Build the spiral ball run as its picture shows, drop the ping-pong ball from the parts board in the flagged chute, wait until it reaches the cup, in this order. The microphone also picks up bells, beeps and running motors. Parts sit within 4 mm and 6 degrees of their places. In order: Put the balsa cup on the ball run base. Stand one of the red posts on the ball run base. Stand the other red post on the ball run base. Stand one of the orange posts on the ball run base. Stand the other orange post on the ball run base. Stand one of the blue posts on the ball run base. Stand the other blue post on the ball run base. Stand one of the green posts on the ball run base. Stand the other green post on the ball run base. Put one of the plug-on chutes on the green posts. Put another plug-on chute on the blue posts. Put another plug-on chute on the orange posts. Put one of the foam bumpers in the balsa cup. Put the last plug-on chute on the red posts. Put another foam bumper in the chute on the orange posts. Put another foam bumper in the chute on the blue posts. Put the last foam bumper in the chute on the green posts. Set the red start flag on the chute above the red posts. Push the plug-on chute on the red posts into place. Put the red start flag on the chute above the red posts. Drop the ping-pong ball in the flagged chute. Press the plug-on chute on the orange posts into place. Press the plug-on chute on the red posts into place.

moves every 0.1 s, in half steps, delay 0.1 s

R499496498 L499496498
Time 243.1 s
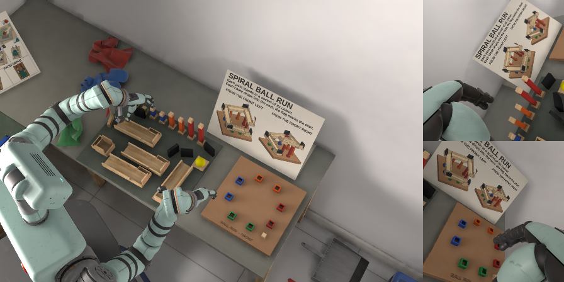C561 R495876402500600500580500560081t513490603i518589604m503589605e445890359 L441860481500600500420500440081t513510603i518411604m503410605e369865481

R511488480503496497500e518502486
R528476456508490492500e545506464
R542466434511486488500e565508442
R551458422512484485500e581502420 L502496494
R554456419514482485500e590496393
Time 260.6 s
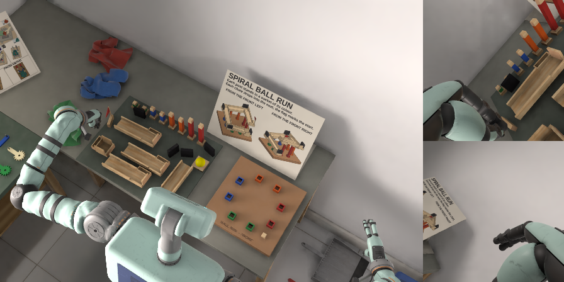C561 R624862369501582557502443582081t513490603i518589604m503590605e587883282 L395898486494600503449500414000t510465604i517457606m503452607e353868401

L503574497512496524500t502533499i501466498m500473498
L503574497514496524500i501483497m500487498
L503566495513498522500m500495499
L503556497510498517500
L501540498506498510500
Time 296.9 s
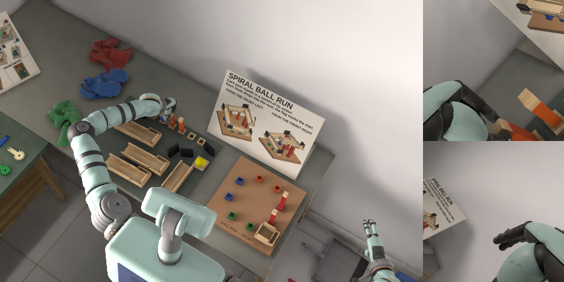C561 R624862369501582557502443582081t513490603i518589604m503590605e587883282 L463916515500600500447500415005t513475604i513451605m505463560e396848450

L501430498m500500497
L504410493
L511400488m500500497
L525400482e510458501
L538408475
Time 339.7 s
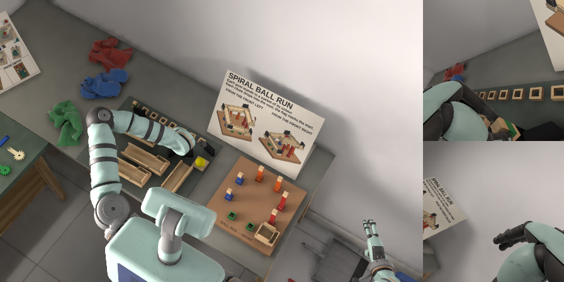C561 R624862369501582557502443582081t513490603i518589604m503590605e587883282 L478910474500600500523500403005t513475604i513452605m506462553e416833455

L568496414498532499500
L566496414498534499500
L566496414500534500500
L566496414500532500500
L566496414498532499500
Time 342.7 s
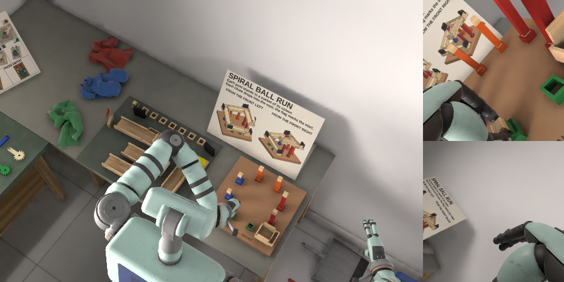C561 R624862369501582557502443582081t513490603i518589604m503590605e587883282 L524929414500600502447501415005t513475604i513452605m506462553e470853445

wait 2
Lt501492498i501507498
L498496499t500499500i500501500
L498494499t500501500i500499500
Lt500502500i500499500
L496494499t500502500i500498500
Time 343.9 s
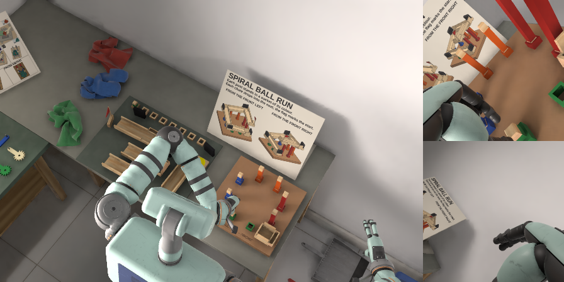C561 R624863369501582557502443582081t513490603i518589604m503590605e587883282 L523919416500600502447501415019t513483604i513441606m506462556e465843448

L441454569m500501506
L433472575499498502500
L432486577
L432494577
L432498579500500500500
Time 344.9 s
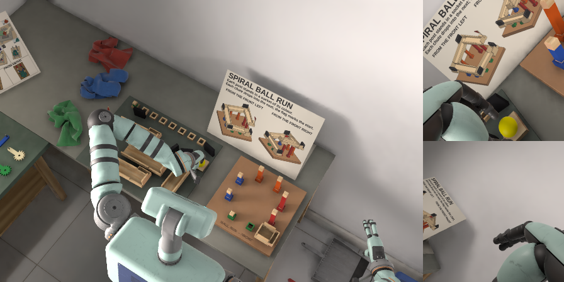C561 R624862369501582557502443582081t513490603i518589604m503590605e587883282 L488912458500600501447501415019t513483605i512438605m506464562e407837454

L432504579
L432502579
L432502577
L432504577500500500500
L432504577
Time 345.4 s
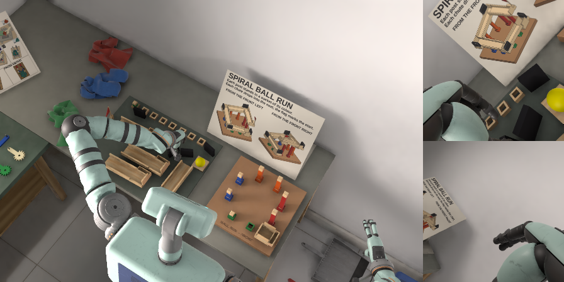C561 R624862369501582557502443582081t513490603i518589604m503590605e587883282 L470913481500600500448500415019t513483605i512438605m506464562e391836447

L432502577
L432502577e488494491
L432504577e497496497
L432502577
L432504577500498500500
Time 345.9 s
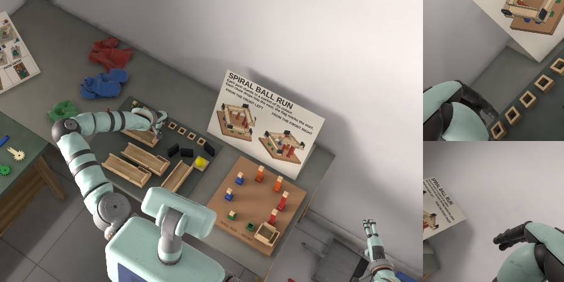C561 R624862369501582557502443582081t513490603i518589604m503590605e587883282 L452915503500600500448500415019t513483605i512438605m506464562e388835444

L432504577
L432506577
L432508577
L434512578
L437520575
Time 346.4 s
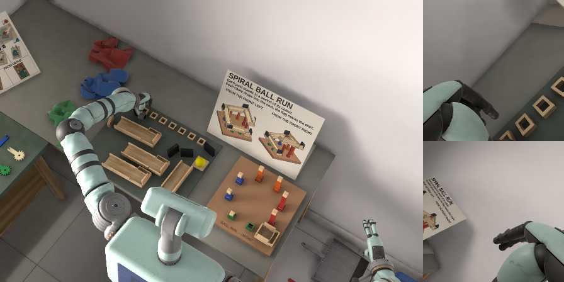C561 R624862369501582557502443582081t513490603i518589604m503590605e587883282 L433918526500600499449500414019t513483605i512438605m506464562e391843448

L441528567
L456540549
L474546528
L489530510
L499510498
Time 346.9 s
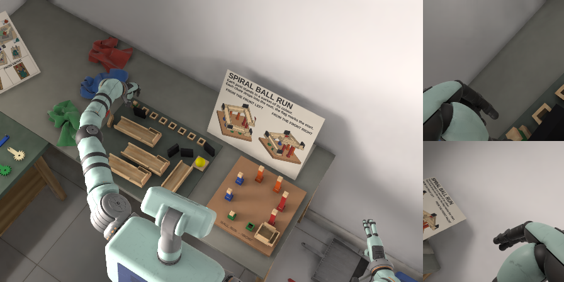C561 R624862370501582557502443582081t513490603i518589604m503590605e587883282 L422927540501600500449500414019t513483605i512438605m506464562e402861452

hold
hold
hold
L501498498
L501502498t500494500i500506500
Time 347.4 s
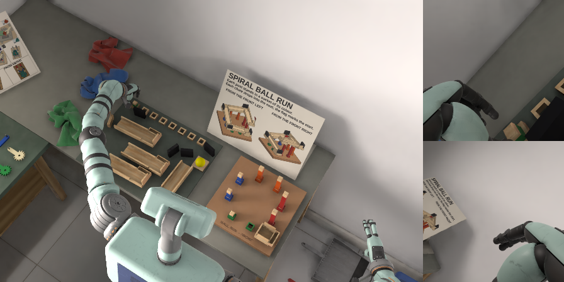C561 R624862369501582557502443582081t513490603i518589604m503590605e587883282 L422928540500600500449500414019t513483605i512438605m506464562e402861452

L501510496
L501516496i500506500
L501518496t500495500i500506500
L499516496t500496500i501506500
L499512496t500496500i501506500
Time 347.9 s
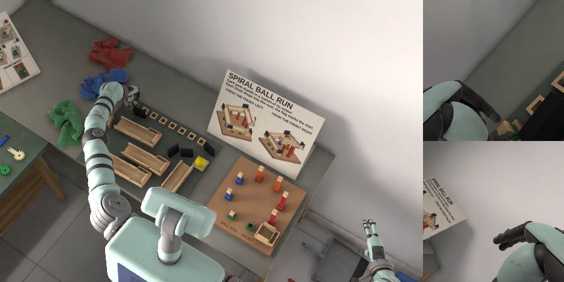C561 R624862369501582557502443582081t513490603i518589604m503590605e587883282 L422932540500600500449500414009t513476605i513446606m506464562e405865452

L499506498t500495500i501506500
Lt500498499i500503499
Lt501493497i501508497m500500499
Lt501488496i502512495m500500497
Lt501486495i502513495
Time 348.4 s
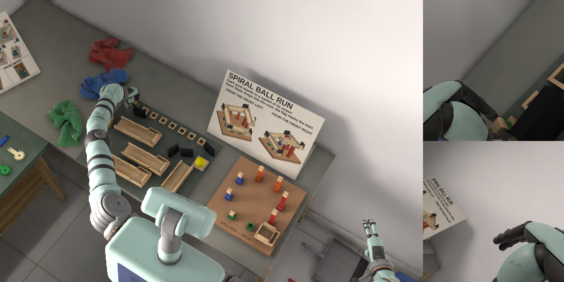C561 R624862369501582557502443582081t513490603i518589604m503590605e587883282 L422934540500600500449500414005t513474604i513450605m506463562e406866452

L501496496t501486496m500500497
L501476496m500500497
L502442494
L513420483m500500497e449440491
L530416462e441426480
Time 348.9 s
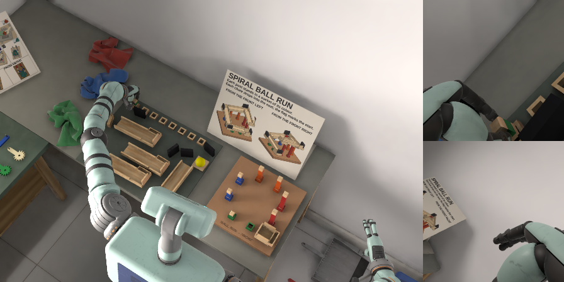C561 R624862370501582557502443582081t513490603i518589604m503590605e587883282 L422926540500600500449500414004t513474604i513450605m506463557e398857451

L548428442e450422479
L560446429498502499500m500500498e463428476
L566464422
L571476419
L571484419m500499498
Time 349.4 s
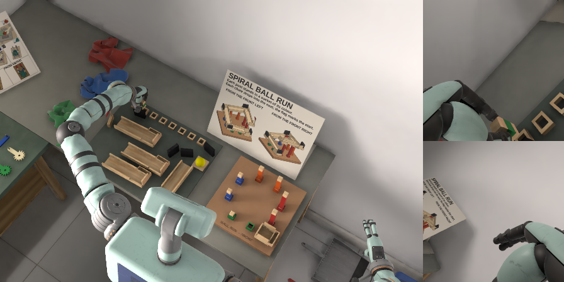C561 R624862369501582557502443582081t513490603i518589604m503590605e587883282 L437912522499600501448500414004t513474604i513450605m506463554e387839445

L571490417
L571492417
L573492420
L573494420
L571494419
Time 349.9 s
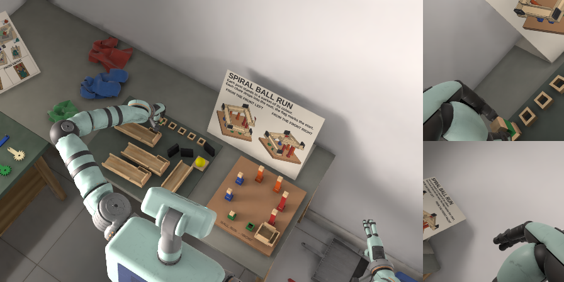C561 R624862369501582557502443582081t513490603i518589604m503590605e587883282 L457910500500600500448500414005t513474604i513450605m506462553e387836444

L571494419
L571494419e537502524
L571494419
L570494421
L570494421
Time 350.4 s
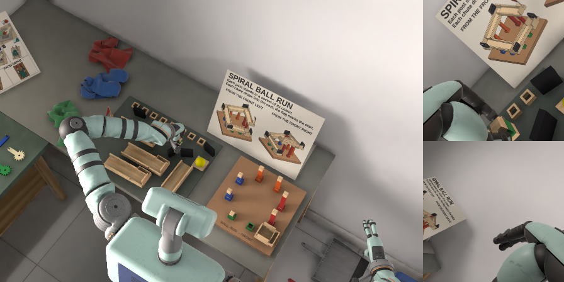C561 R624862369501582557502443582081t513490603i518589604m503590605e588883282 L477909477500600500448500414005t513474604i513450605m506462553e397838450

L569494419
L569494419
L570494421500502500500
L570494421
L568494421e602500512
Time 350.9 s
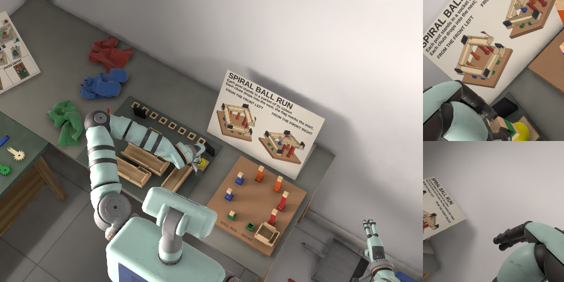C561 R624862369501582557502443582081t513490603i518589604m503590605e588883282 L497908455500600500448500415005t513474604i513450605m506462553e419840457

L568494421e609496504
L568494421
L569496419
L568494421499502498500
L568496423
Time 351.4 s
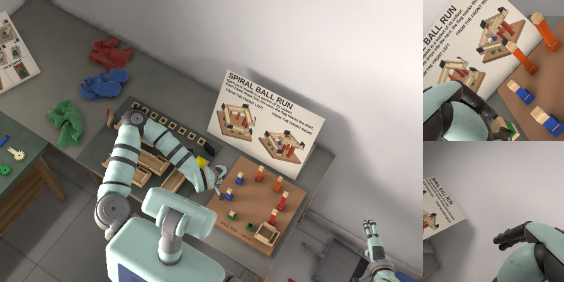C561 R624862369501582557502443582081t513490603i518589604m503590605e587883282 L516907432500600500448500415005t513474604i513450605m506462553e450839454

L568498421
L568506421
L566516422
L560528429
L550544443
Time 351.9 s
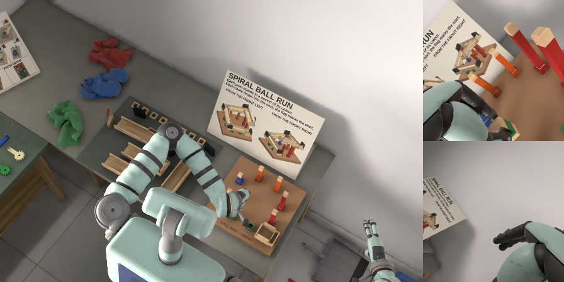C561 R624862369501582557502443582081t513490603i518589604m503590605e587883282 L536910411500600500447500415005t513474604i513450605m506462553e477842440

L533554461
L513556481
L501542496
L498518501
L496502501
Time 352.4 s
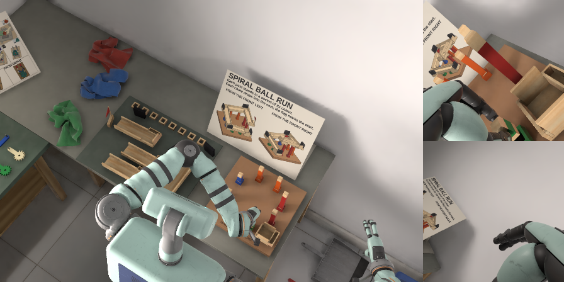C561 R624862369501582557502443582081t513490603i518589604m503590605e587883282 L542923403500600500447500415005t513474604i513450605m506462553e483851435

hold
L498496499
hold
hold
L496496501
hold
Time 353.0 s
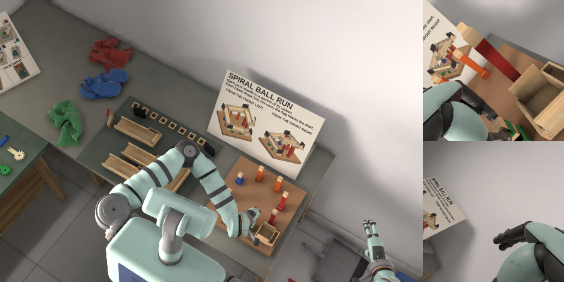C561 R624862369501582557502443582081t513490603i518589604m503590605e587883282 L542923403500600499447500415005t513474604i513450605m506462553e483851435

L496496501
hold
hold
L497498497504500501500
L495502497506498500500
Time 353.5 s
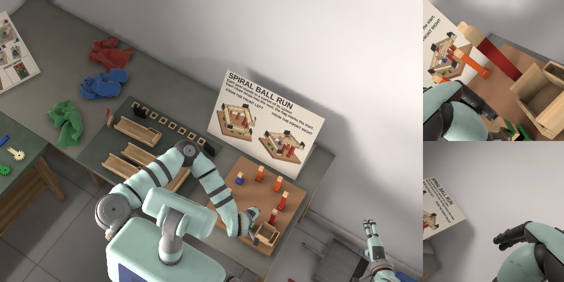C561 R624862369501582557502443582081t513490603i518589604m503590605e587883282 L541923404500600501447501415005t513474604i513450605m506462553e483851435

L495506497504498499500
L497512497
L498514499
L498514499
L496514499
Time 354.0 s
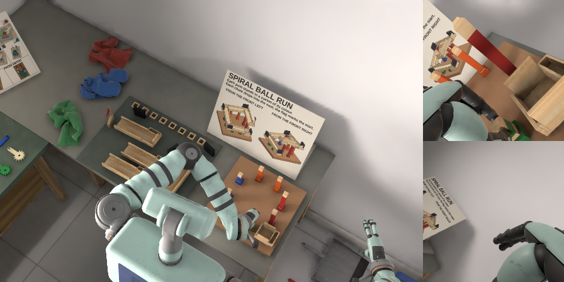C561 R624862369501582557502443582081t513490603i518589604m503590605e587883282 L541927403500600503448502415005t513474604i513450605m506462553e484853434

L496512499
hold
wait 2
Lt501493498i501506498
Lt500501500i500501500
L498494499i500499500
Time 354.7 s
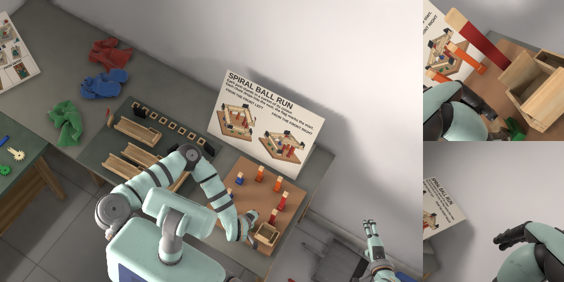C561 R624862369501582557502443582081t513490603i518589604m503590605e587883282 L541929403500600503448502415005t513474604i513450605m506462553e484855433

Lt500502500i500499500
L498494499t500502500i500498500
L496488499t500503500i500497500
L496460499t500506500i500492500m500501504
L499432498t500505500m500501503
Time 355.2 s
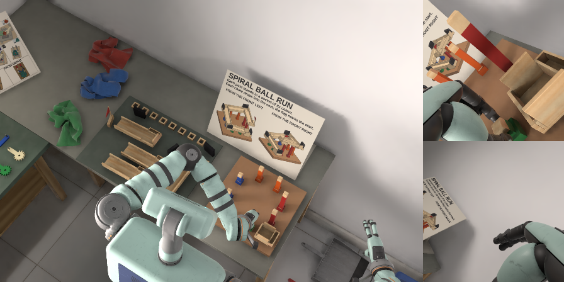C561 R624862369501582557502443582081t513490603i518589604m503590605e587883282 L541927403500600503448502415010t513477604i513447605m506462553e484852434

L498418499499500502500m499502506
L498420499m499501506
L498450499500500500500m499500505
Lm500499504
L498496499m500499502
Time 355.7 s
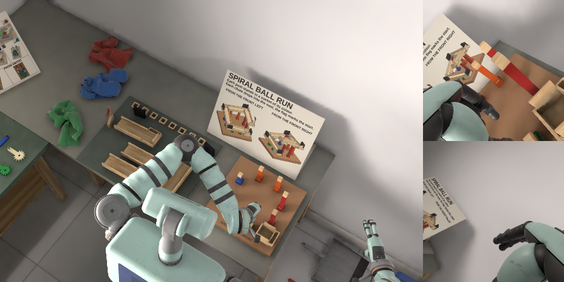C561 R624862369501582557502443582081t513490603i518589604m503590605e587883282 L541910403500600502448502415017t513482604i513440605m505464561e482841435

hold
R496494499
R497484497502500499500e500484494 L497486497e500480492
R495468497e498460485 L497468497e498448483
R493452494e498442485 L497454497502500499500e495432478
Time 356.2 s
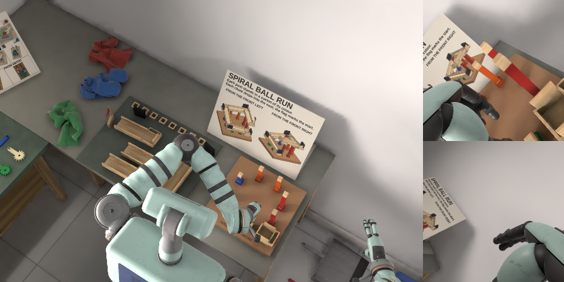C561 R624860369501582558501442582081t513490603i518589604m503590605e587879280 L541908403500600502448502415018t512482604i513440605m505463562e482835433

R495444495e501436488 L496446499e493430478
R497446497e502440492 L496446499e490436481
R498454501e501448496 L498454501e491448485
R499462504e499454498 L499462502e493456486
R499462502e499454496 L498464501e493458486
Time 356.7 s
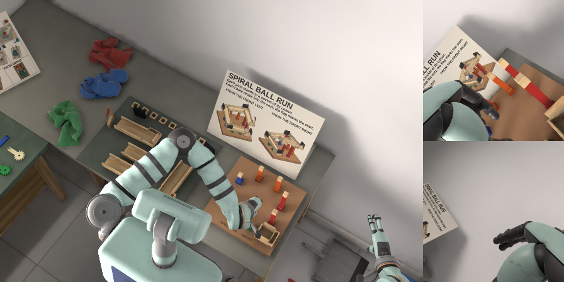C561 R624847369501581558501442581081t513490603i518589604m503590605e587863277 L541895403500600504448503415018t512482604i513440605m505463562e480817428

R498460499e499454496 L496462499e493456486
R496466499e499458498 L497466497498500499500e495462488
R498478501e496468499 L498478499e497474489
R498494501 L498494501e499492496
Le503502497
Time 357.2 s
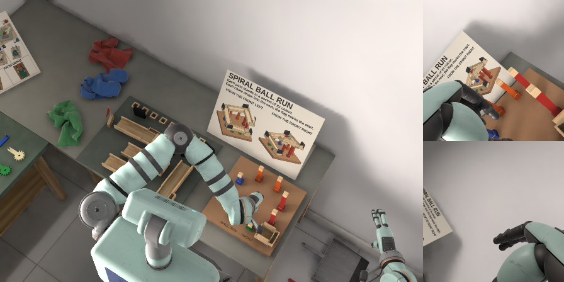C561 R624840369501582558501442581081t513490603i518589604m503590605e586853276 L541888403500600503448502415018t512482604i513440605m505463562e479808425

hold
L498494499500500500500
hold
R497494497500500500500
L498494501496500501500
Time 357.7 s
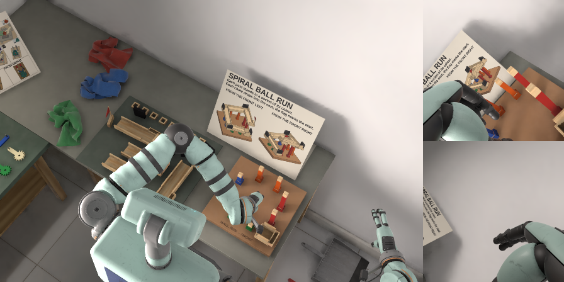C561 R624840369501582558501442582081t513490603i518589604m503590605e586853276 L541888403500600502448502415018t512482604i513440605m505463562e479809425

L497496510485500500500e479520525
L497496520477502502500e459536545
L492494537469502500500e442550557
L485492558462500496500e419564566
L474494584459500491500e394578567
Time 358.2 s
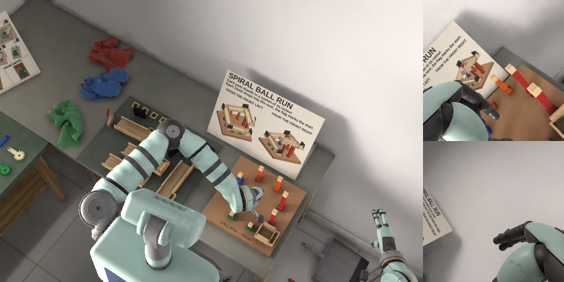C561 R624840369501582558502442582081t513490603i518589604m503590605e586853276 L541887409499598482447484417018t513482604i513440605m505463562e465819438

L455500616462500486500e371588559
L426508648470498482500e350590545
L390518674481494478500e330586526
L350528688493490480500e320574502
L310532688506488485500e317554479
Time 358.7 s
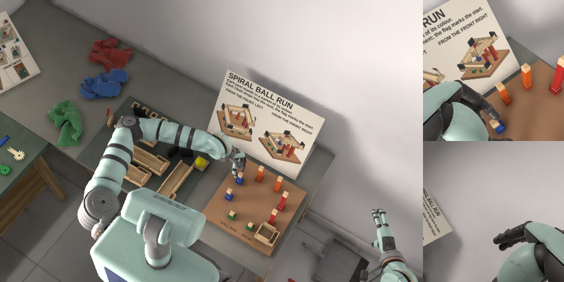C561 R624840369501582558502442582081t513490603i518589604m503590605e586853276 L522890448514589456445469422018t513482604i513440605m505463562e422842449

L281528674520488493500e326530461
L264518651531492502500e340506446
L263502624534496511500e362484441
L279486595535498517500e390468445
L308474570534500521500e414462449
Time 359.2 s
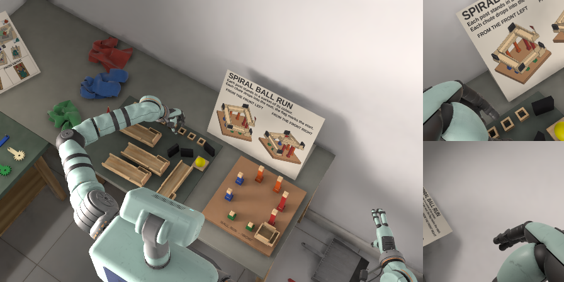C561 R624840369501582558501442582081t513490603i518589604m503590605e586854276 L461895492517596478451489414018t513482604i513440605m505463562e380841435

L346466551529502522500e437462457
L388468533524504521500e459470469
L431476517515504514500
L467486506506502508500
L489494501
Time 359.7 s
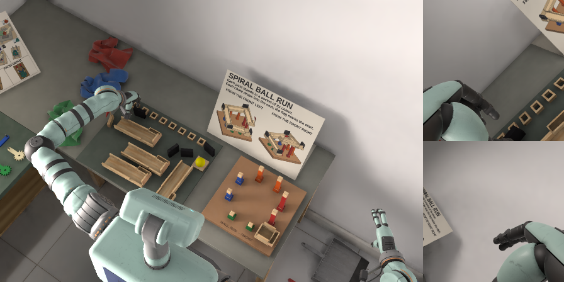C561 R624840369501582558501442582081t513490603i518589604m503590605e586853276 L428888503501600500449500414018t513482604i513440605m505463562e369833427

hold
hold
hold
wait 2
L501496496
hold
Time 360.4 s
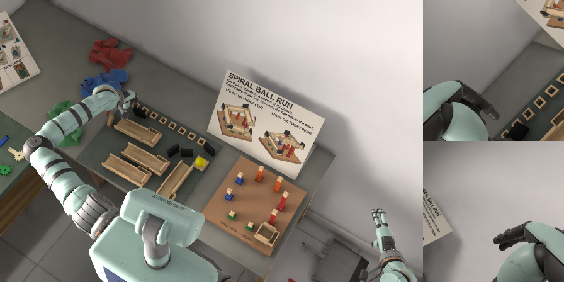C561 R624840369501582558501442582081t513490603i518589604m503590605e586853276 L428888503500600500449500414018t513482604i513440605m505463562e369833427

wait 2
Lt500501500i500498500m500500501
Lt500507501i500491501m500500509
Lt500517501i502481501m499488529
Lt500524500i503476499m498469540
Lt500523498i504480498m498451533
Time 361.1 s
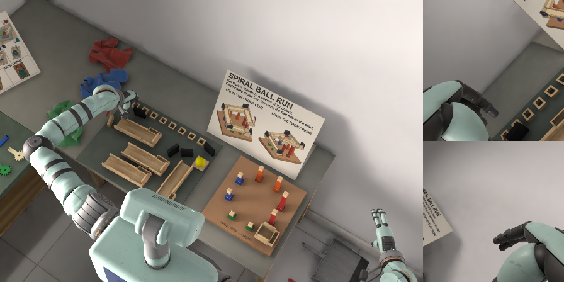C561 R624840369501582558501442582081t513490603i518589604m503590605e586853276 L428888503500600500449500414035t512491606i514427607m504461580e369833427

Lm500461517
Li502495499m500473503
Lm500488499
hold
L499516498t500496501i500505501m500504500
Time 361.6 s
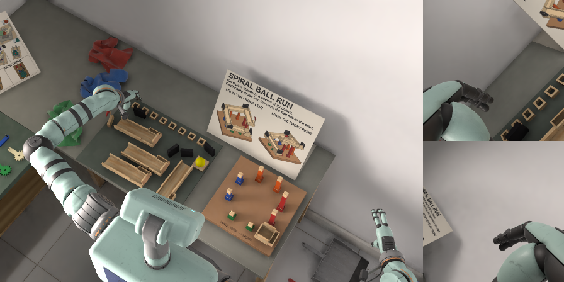C561 R624840369501582558501442582081t513490603i518589604m503590605e586853276 L428888503500600500449500414081t512510603i518411604m503412605e369833427

L499546498
L498572499t500494501i500505501
L498586499t500495501m500503500
L498592499t500497500i500499499
L499592498i500497499
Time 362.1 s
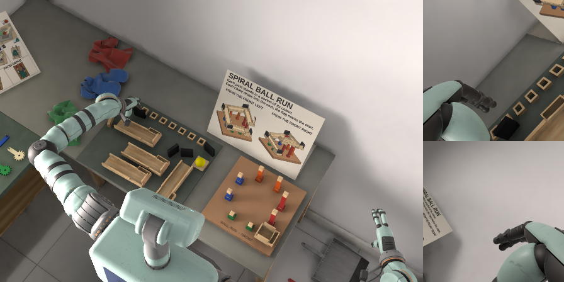C561 R624840369501582558501442582081t513490603i518589604m503590605e586853276 L428905503500600499449500414073t512504605i517420607m503417605e372845427

L499582498
L499570498
L499548498t500498500i501493498
L499520498t500493501i500496499m500502500
Lt500501500i500497498m500501500
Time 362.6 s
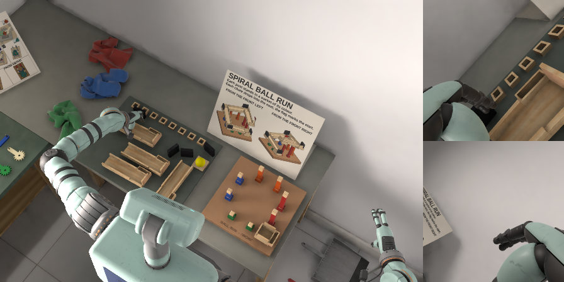C561 R624840369501582558501442582081t513490603i518589604m503590605e586853276 L428925503500600500449500414071t512502604i517420607m503418605e376855427

Lt500502500i500498499
Lm500499500
hold
L500498500t500498500m500502500
L500508500t500496500m500505500
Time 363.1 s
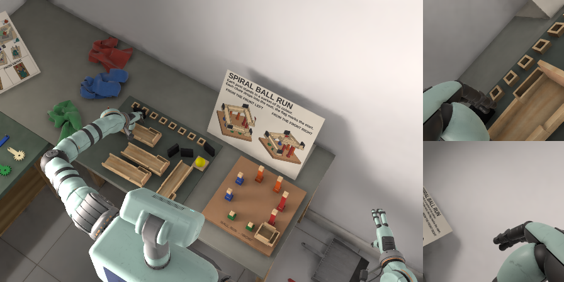C561 R624840369501582558501442582081t513490603i518589604m503590605e586853276 L428925503500600500449500414070t512502605i517421607m503419605e376856427

L498516499i500492498
L498520501t500496500m500505500
L500522500t500496500m500505500
L499518498t500496500m500505500
L499510498t500496500m500505500
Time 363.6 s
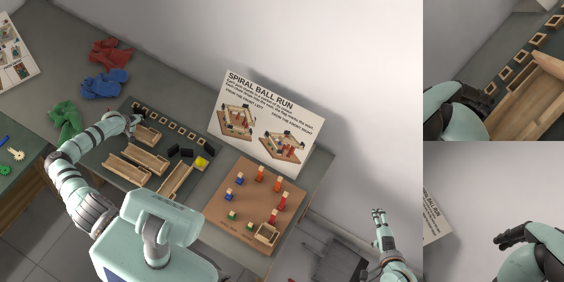C561 R624840369501582558501442582081t513490603i518589604m503590605e586853276 L428931504500600500449500414064t513496605i517413605m503427605e379859427

L500504500t500496500m500505500
Lt500496500m500505500
L499498498t500497500i500502501m500501500
Lt500491500i500506502m500502500
Lt501485499i500510502m500504499
L501492498i500509502m500505499
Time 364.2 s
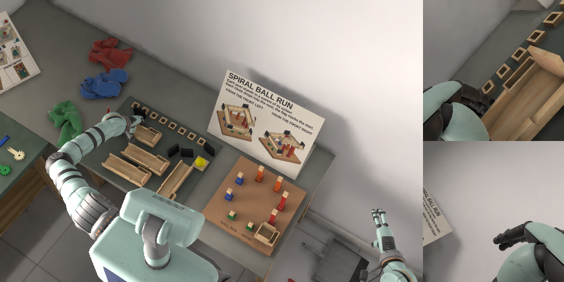C561 R624840369501582558501442582081t513490603i518589604m503590605e586853276 L428932503500600500449500414059t513493605i517416606m503428606e379860427

L503464497500502500500i500507501m500508499
L508432492500508500500t500489499i500505501m501512499
L520424478500520500500t499488499i500504500m501513498
L531428467500530500500
L538444465500536500500i500502500
